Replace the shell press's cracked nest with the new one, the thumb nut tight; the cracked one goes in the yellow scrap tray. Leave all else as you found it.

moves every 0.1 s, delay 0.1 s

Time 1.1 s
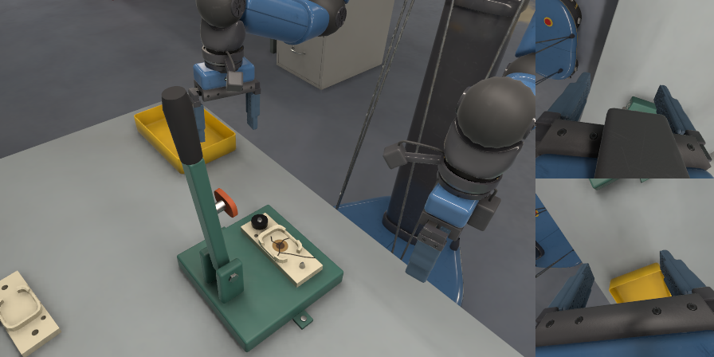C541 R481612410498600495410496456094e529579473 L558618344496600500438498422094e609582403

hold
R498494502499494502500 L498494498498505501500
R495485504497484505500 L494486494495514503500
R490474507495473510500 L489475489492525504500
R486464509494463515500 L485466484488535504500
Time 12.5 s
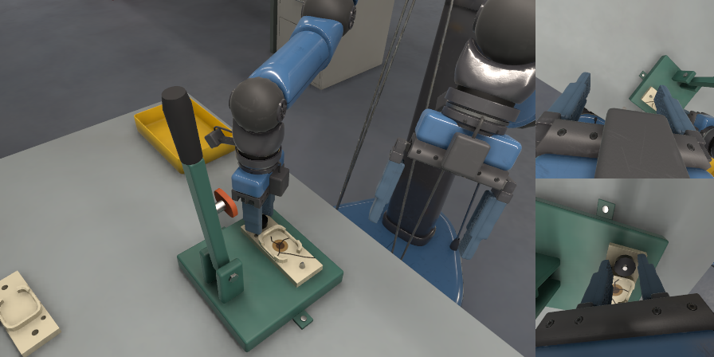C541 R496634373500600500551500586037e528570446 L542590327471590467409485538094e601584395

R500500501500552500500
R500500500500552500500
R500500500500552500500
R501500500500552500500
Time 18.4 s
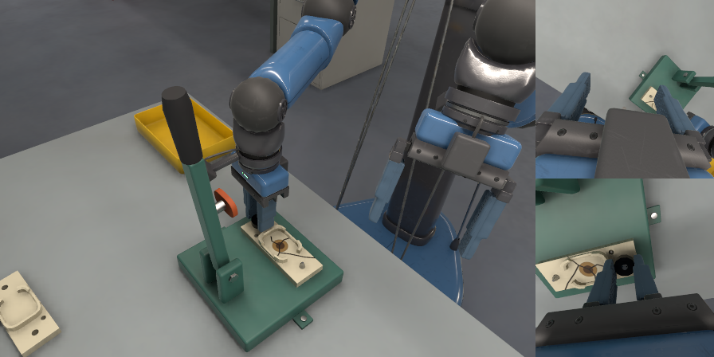C541 R496633373500600501435500576027e528570446 L542590327471590467409485538094e601584395

R500500500499481500500
hold
hold
R500500500500500500510
hold
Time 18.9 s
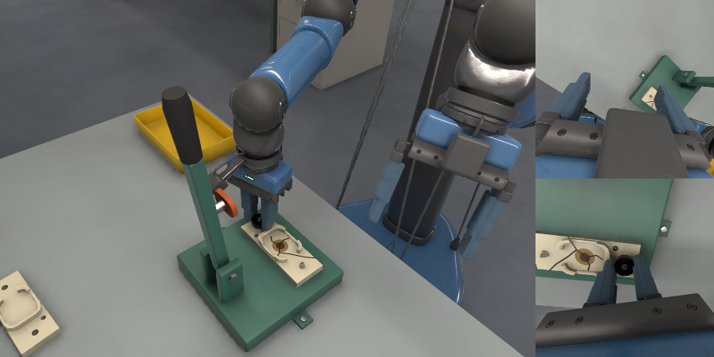C541 R496633373500600500418500557027e528570446 L542590327471590467409485538094e601584395

hold
hold
R500500500500504500500
R500499500500522500500
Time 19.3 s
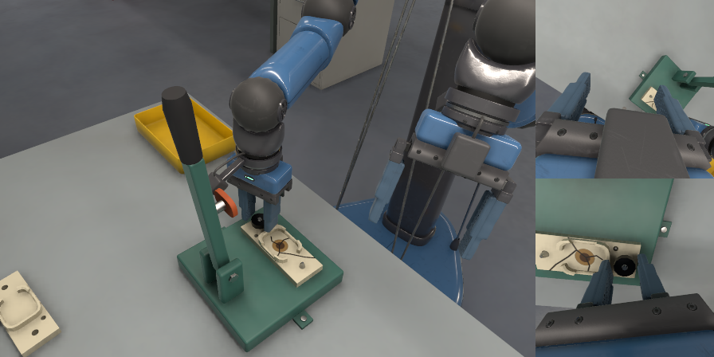C541 R496633373500600500418500557037e528570446 L542590327471590467409485538094e601584395

R500499500500541500500
R500500500500550500500
R500500500500552500500
R500500500500552500500
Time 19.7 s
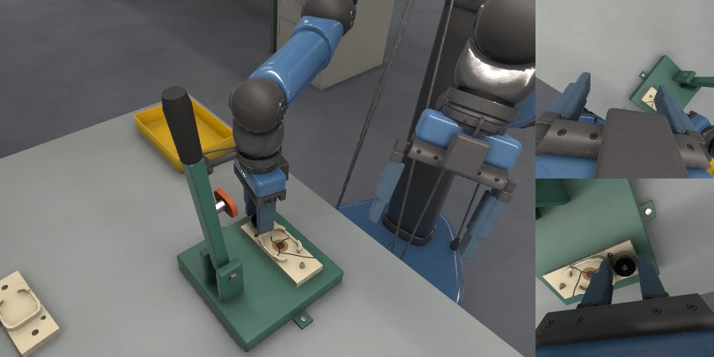C541 R496633373500600500475500597037e528570446 L542590327471590467409485538094e601584395

R500500501500551500500
R500500501500552500500
R501499500500552500500
R501499500500552500500
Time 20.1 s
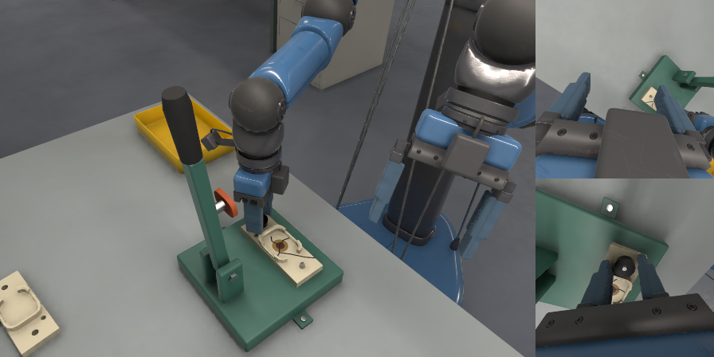C541 R496634373500600500542500591037e528570446 L542590327471590467409485538094e601584395

R500500500500552500500
R500500500500552500500
R500499500500552500500
R500500500500552500500
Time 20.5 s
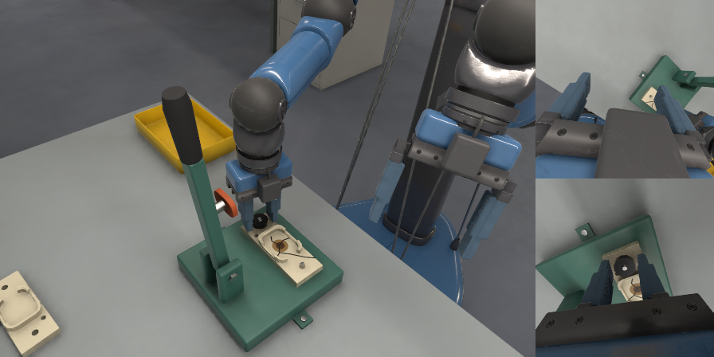C541 R496633373500600500594500534037e528570446 L542590327471590467409485538094e601584395

R500500500500551499500
R500499500500552499500
R500499501501552500500
R500500501501552500500
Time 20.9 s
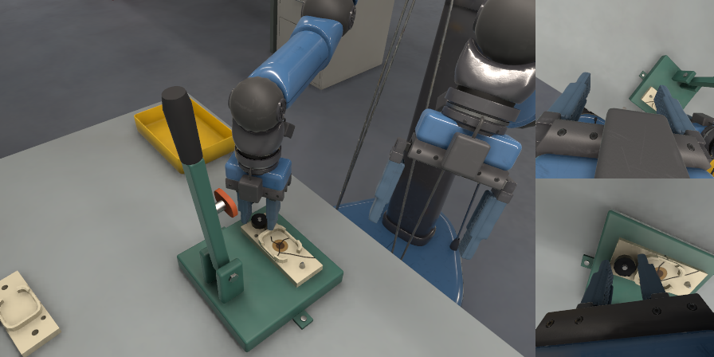C541 R496633373500600500591500458037e528570446 L542590327471590467409485538094e601584395

R500500500500552500500
R500500500500552500500
R501500500500552500500
R501500500500552500500
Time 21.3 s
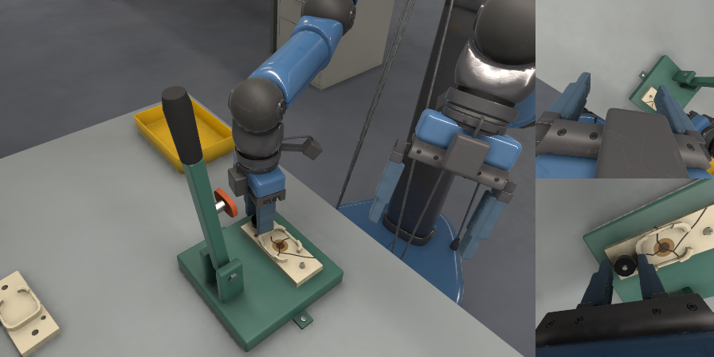C541 R496634373500600500534500406037e528570446 L542590327471590467409485538094e601584395

R500500500500552500500
R500500500500552500500
R500500500500552500500
R500500501500551500500
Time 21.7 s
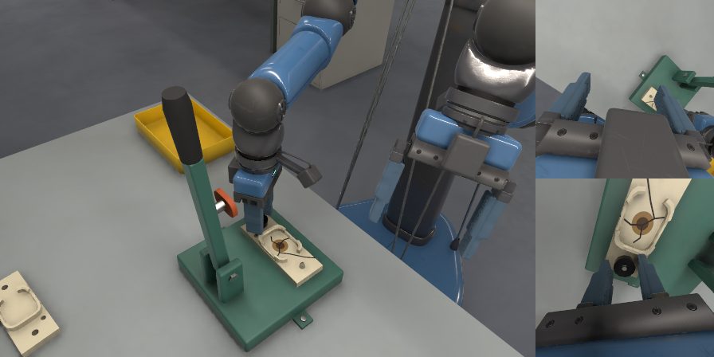C541 R496634373500600500449500414037e528570446 L542590327471590467409485538094e601584395

R500500501500551500500
R500499500500552500500
R500499500500549500500
R500500500500530500500
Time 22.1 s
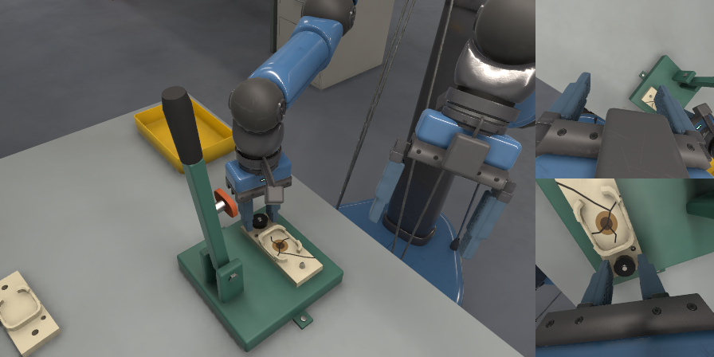C541 R496634373500600500406500465037e528570446 L542590327471590467409485538094e601584395

hold
R500499500500501500500
hold
hold
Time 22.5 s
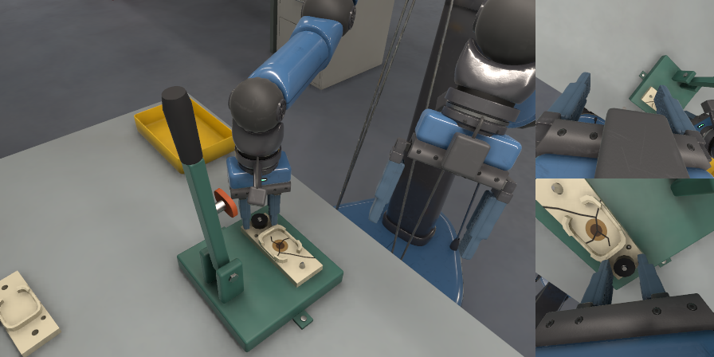C541 R496634373500600500402500482037e528570446 L542590327471590467409485538094e601584395

hold
R500500500500500500463
hold
hold
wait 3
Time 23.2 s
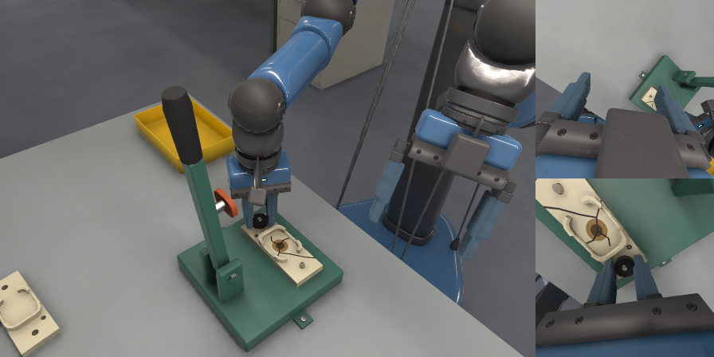C541 R496634373501600500402501482027e528570446 L542590327471590467409485538094e601584395

hold
hold
R500500500500488500500
R500500500500468500500
R500500500500454500500
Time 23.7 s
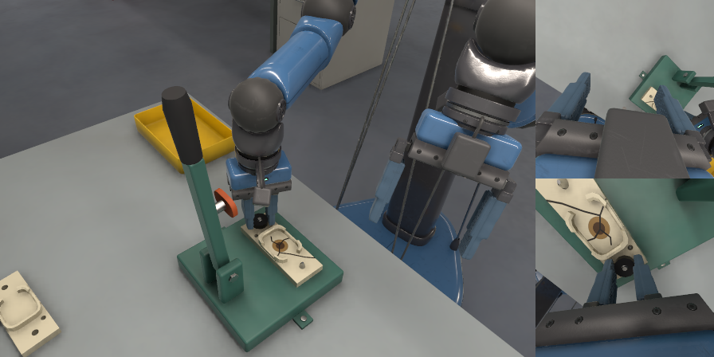C541 R496634373501600500405501468027e528570446 L542590327471590467409485538094e601584395

R500499500500448500500
R500499500500448500500
R500500500500448500500
R500500500499448500500
